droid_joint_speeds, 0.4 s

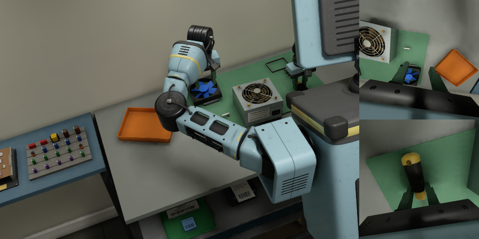R joints 104 17 -96 65 86 -79 46, 595 -114 32, -1 -1 -100, -5 100 -1, 30. L joints 115 45 -81 85 -89 101 -142, 561 296 221, 0 -1 -100, 3 100 -1, 52. Torso joints 440. Base. Camera -572 575 1235, 69 -10 -71, -26 -96 -13

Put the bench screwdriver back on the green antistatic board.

[-0.04, -0.02, 0.00, -0.04, -0.02, 0.03, -0.02, 1.00, 0.00, 0.00, 0.00, 0.00, 0.00, 0.00, 0.00, 0.53, 0.000, 0.000, 0.000, 0.000]
